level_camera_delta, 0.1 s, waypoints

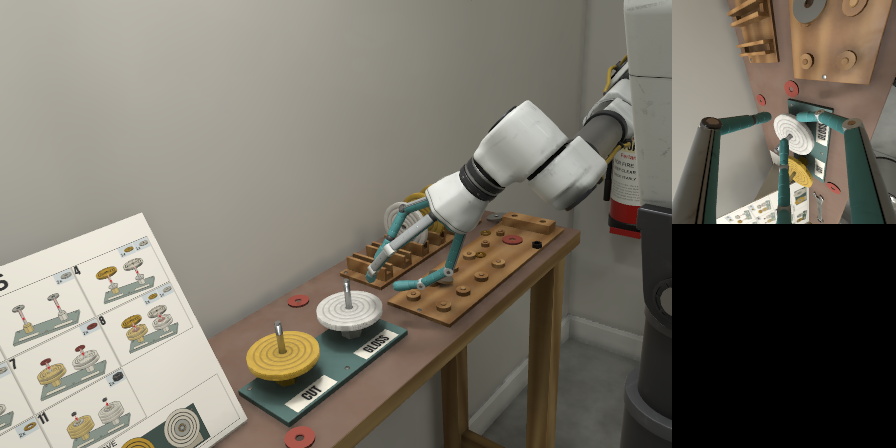R 29 427 791, -63 73 27, 10 42 -90, 45, tips 0 -29 200, 25 14 199, -25 15 199. Base. Camera 515, -4 39 92, 99 10 0

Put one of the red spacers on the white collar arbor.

R490507524465532473501i499500500m500500500 B500500500
